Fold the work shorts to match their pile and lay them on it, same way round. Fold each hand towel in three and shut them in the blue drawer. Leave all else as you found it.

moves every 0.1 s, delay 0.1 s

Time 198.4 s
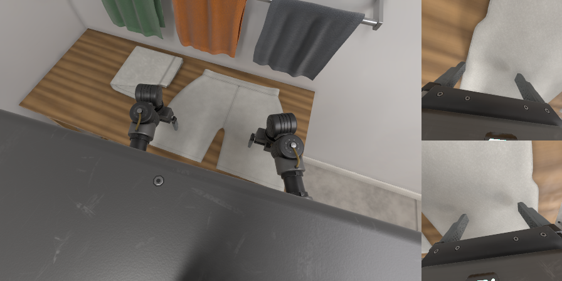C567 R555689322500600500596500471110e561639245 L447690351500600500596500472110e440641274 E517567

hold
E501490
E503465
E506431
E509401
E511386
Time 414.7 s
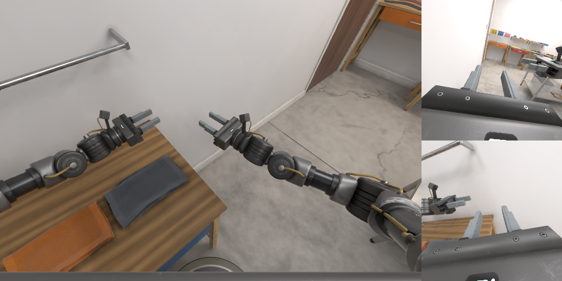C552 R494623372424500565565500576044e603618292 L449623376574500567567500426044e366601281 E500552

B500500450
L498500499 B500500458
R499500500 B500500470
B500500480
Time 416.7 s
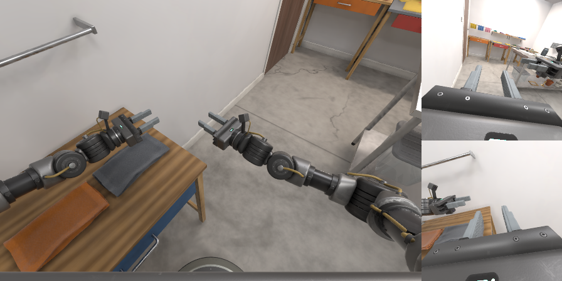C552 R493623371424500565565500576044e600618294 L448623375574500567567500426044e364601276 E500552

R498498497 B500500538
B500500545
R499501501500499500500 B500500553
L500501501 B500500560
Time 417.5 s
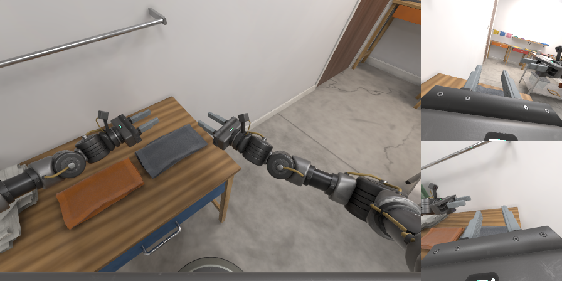C552 R493623372423500564564500577044e599617298 L448623375574500567567500426044e363600274 E500552

R499500500 L500500500 B500500583
B500500587
B500500588
B500500588
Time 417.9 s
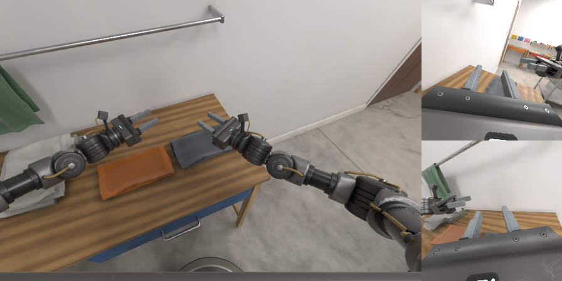C552 R493623372423500564564500577044e598617298 L448623375574500567567500426044e363600273 E500552

B500500589
B500500588
B500500586
B500500583
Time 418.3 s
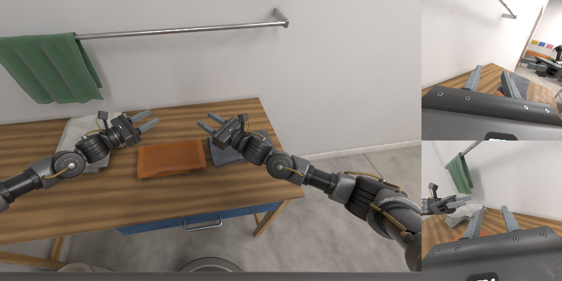C552 R493623372423500564564500577044e598617298 L448623375574500567567500426044e362600273 E500552

B500500579
B500500576
B500500572
B500500565
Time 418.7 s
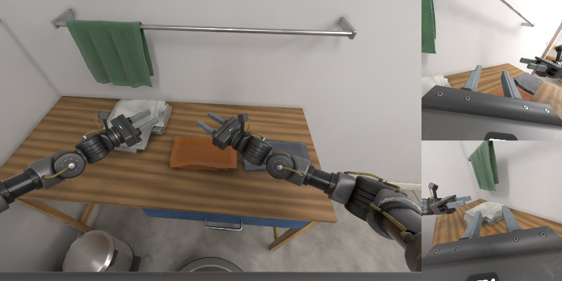C552 R493623372423500564564500577044e599617298 L448623375574500567567500426044e363600274 E500552

R501500500 B500500558
B500500551
R502500500 B500500544
L502499500 B500500537
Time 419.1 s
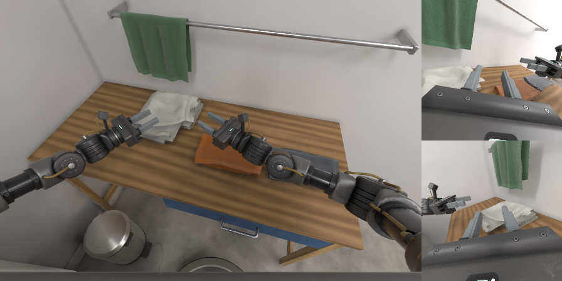C552 R493623372423500564564500577044e600617297 L448623375574500567567500426044e364600276 E500552

B500500529
B500500521
R502500500 L501500501 B500500513
R502500500500501500500 L502500501 B502500503
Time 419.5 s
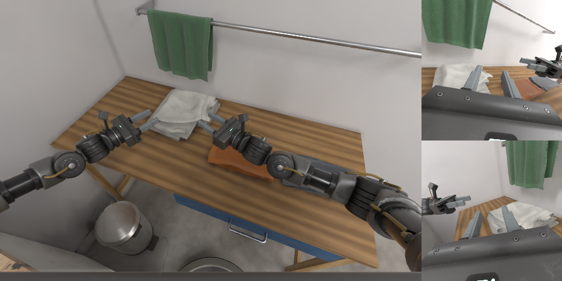C552 R493623372423500564564500577044e601617295 L448623375574500567567500426044e364601277 E500552

B512500494
R501500500 B527500486
B543499480
B554499475
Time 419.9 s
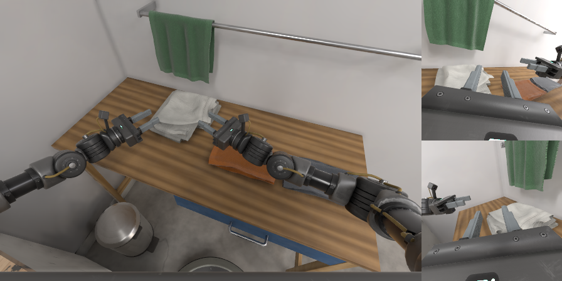C552 R494622372424500565565499576044e602618299 L449622376574500567567500426044e365601284 E500552

B559499473
L501501501 B558499474
R501499498 L501499498 B550499476
B539499482
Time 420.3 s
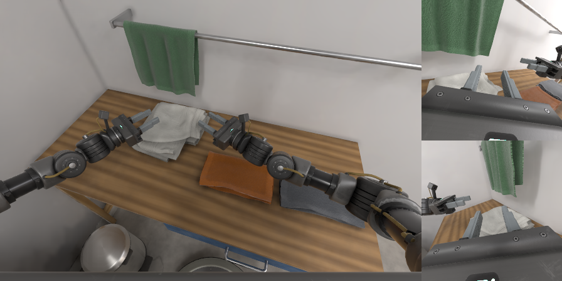C552 R494623371424500565565500576044e602617295 L449623375574500567567500426044e365601280 E500552

R500498497 B523500490
L499497496
hold
hold
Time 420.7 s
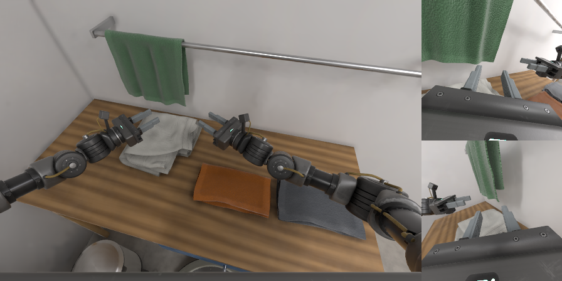C552 R494623371424500565565500576044e601617293 L449623375574500567567500426044e364601277 E500552

L500499498
hold
hold
hold
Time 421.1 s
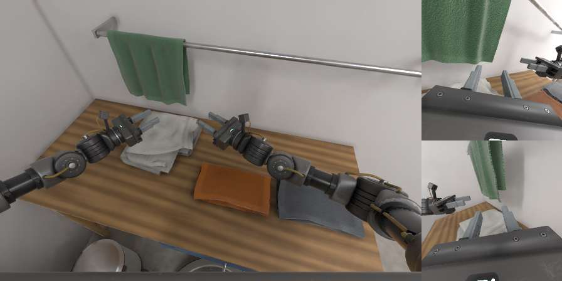C552 R494623372424500565565500576044e601617294 L449623375574500567567500426044e364601278 E500552

hold
hold
hold
R500500501e501503501 L500500501e498502500
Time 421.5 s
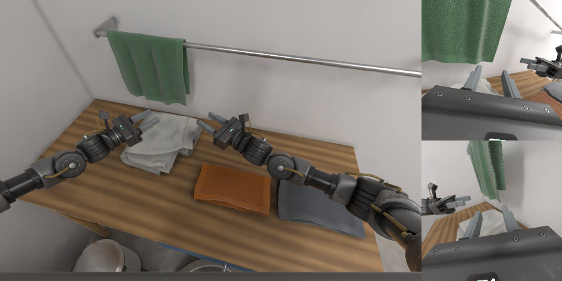C552 R494623372424500565565500576044e601617295 L449623376574500567567500426044e365601278 E500552

Re502506503 Le497505500
Re503508504 Le496507500
Re504509505 Le495508501
R501499500e504511505 L501498500e494509501
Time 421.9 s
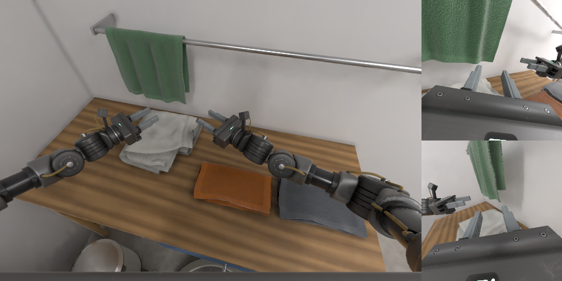C552 R493619372424500565565500576044e602616296 L448619375574500567567500426044e363599278 E500552

Re504513506 Le494511501
Re504513506 Le494511501
Re504513507 Le494512501
Re503513507 Le494512501
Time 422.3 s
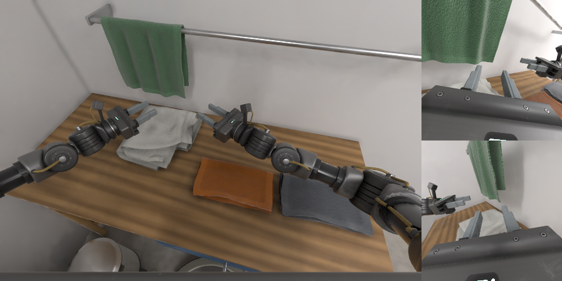C552 R494611372424500565565500576044e603613298 L449611375574500567567500426044e361596278 E500552

Re503512507 Le495512501
Re503511507 L500500500e495511501
Re502510506 Le496510501
Re502509505 Le497508501
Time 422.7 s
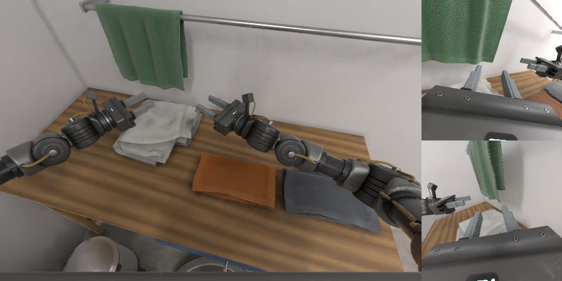C552 R494602372424500565565500576044e605610301 L449602375574500567567500426044e359592279 E500552

R500500500e501506504 Le497506501
Re501504503 L500501499
hold
hold
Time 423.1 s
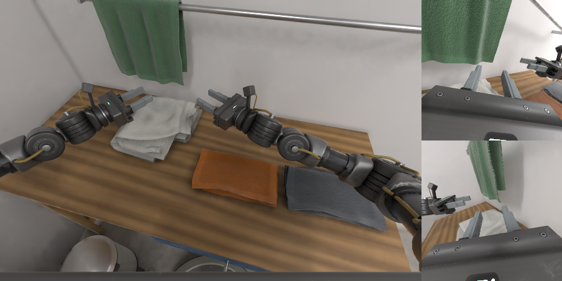C552 R494598372424500565565500576044e605607302 L449598375574500567567500426044e358589279 E500552

hold
L500500500
hold
hold
R499501502500501500500 L490501502
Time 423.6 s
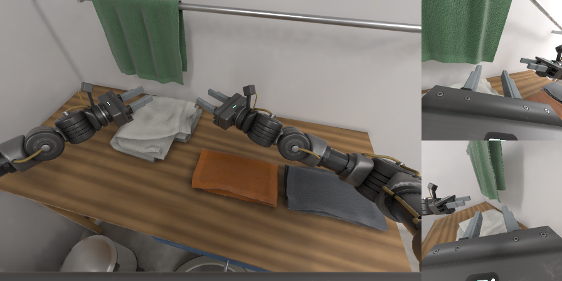C552 R494598372424500565565500576044e605607302 L449598375574500567567500426044e358589279 E500552

R498502504500502500500 L479501505500501500500
R496503506500503500500 L465502509500502500500
R494503508500503500500 L458503513500503500500
R494503509500504500500 L455504517500503500500
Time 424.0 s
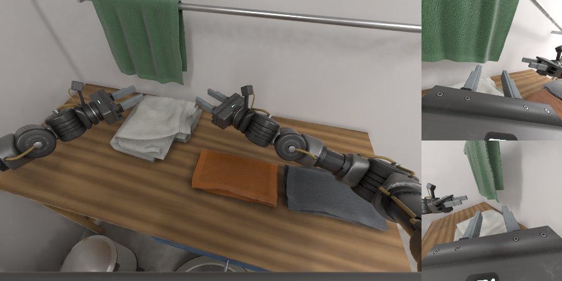C552 R492599374426500567567500574044e602609303 L437599379576500565565500424044e356586277 E500552

R494504510500505500500 L456504519500503500500
R494505510499505500500 L458504520500503500500
R493505510500504500500 L460504522500503500500
R493505510500505500500 L462504525500503500500
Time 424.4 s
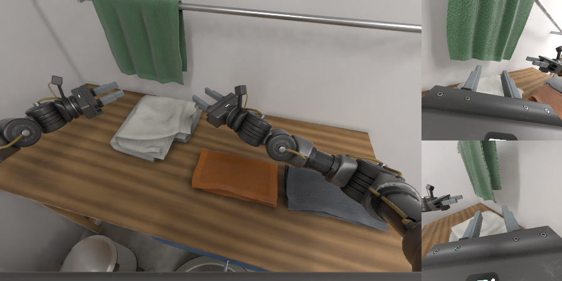C552 R490600378430500572572500570044e596611304 L419600387579500562562500421044e356584279 E500552

R493505509500505500500 L466505529500503500500
R493505510500506500500 L468506534500503500500
R493506510500506500500 L471506537500503500500
R493506508500505500500 L477505533500503500500
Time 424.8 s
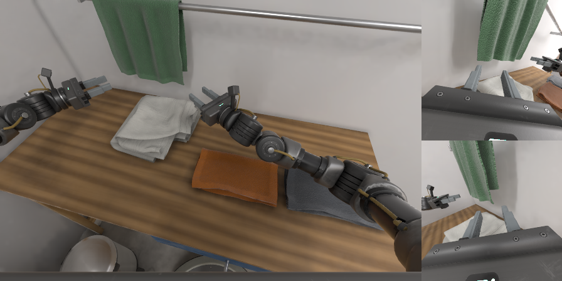C552 R487603382436500577577500564044e590614304 L406602399582500558558500418044e364583293 E500552

R495503506500503500500 L484503526
R498501503500502500500 L492502514
L497500505500500501500
hold
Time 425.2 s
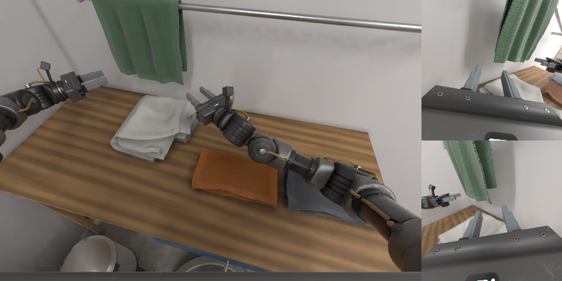C552 R485604384438500579579500562044e586615304 L402603406583500556556500417044e373580303 E500552

hold
hold
R496499505 L509498503
R492498510 L517496505
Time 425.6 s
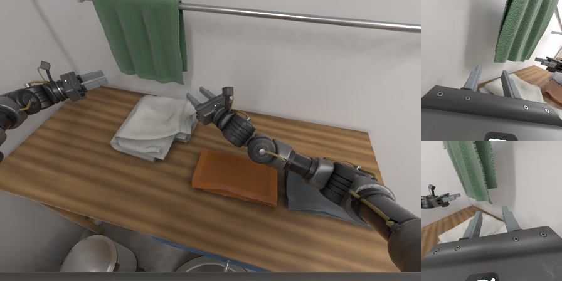C552 R485604384438500579579500562044e586615304 L403603406583500556556500417044e373580303 E500552

R490497513 L521495507
R490499514 L519496508
R489499514500500501500 L519497509
R488499515e486494509 L519498509499500500500
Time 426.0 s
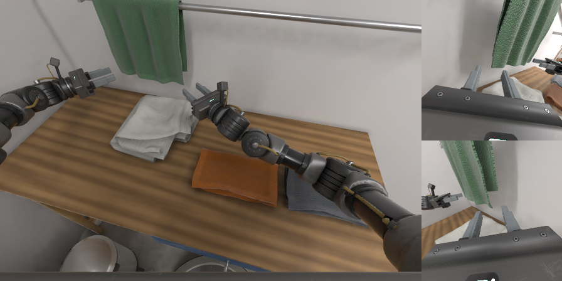C552 R481603390438500579579500562044e580613307 L411601410583500556556500417044e375580305 E500552

R488500515e485493510 L517499510
R488500516 L516500511
R487500516 L515500513
R487500517 L514500514
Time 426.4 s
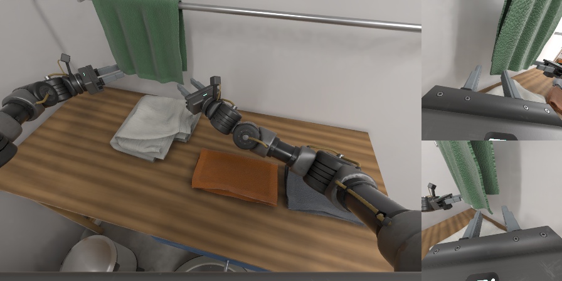C552 R475602396438500579579500562044e574610311 L417601414583501556556499417044e380580309 E500552

R487500517 L513499515
R488499516 L512500514
R492500510 L508499510
hold
